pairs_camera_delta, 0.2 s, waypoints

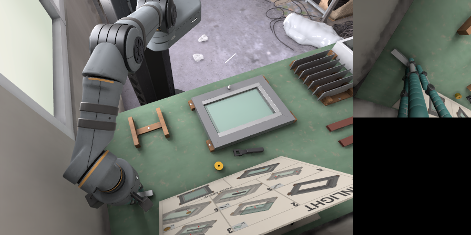R -129 236 617, 8 50 86, -16 -85 50, 24. Base. Camera 661, -9 -50 -86

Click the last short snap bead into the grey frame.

position x=+0 y=-9 z=-13 rotation rx=+0.0 ry=-0.2 rz=-0.4 grip=-10 | base forward=+0 left=+0 turn_left=+0.0
